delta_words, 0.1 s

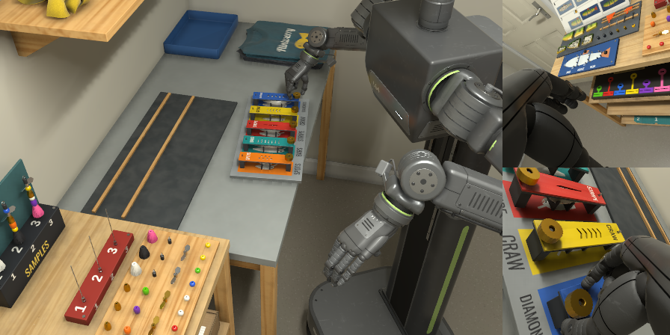R 131 1079 1560, 1 100 0, -87 1 -48, 22, tips 12 15 104, 13 62 105, 5 37 60, -9 33 53, -18 33 48. L 159 769 604, 0 100 0, 90 0 43, 81, tips 13 10 103, 18 -89 104, 3 -90 105, -11 -90 102, -24 -88 86. Base. Camera 1963, -1 67 74, 100 2 0

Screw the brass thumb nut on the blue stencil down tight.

R left 1 up 2 near 1 tipnear 1 ccw 32 tipleft 1 close 4t500505500i500496500m500499502r500500501l501500502 L right 0 tipaway 0
